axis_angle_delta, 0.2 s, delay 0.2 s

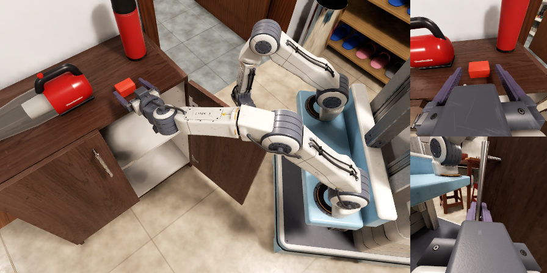R 515 -3 619, -33 94 -5, 94 33 0, 12. L 977 -43 833, 66 -67 -34, -71 -71 0, 80. Camera 684 518 1528, 4 -51 -86, -99 -11 2

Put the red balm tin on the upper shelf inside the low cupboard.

right position: -0.1 0.1 0.0; rotation: 0.57 0.11 -0.81 0.1; gripper: 0.0
left position: 2.6 -2.8 -3.4; rotation: -0.25 -0.06 0.97 0.1
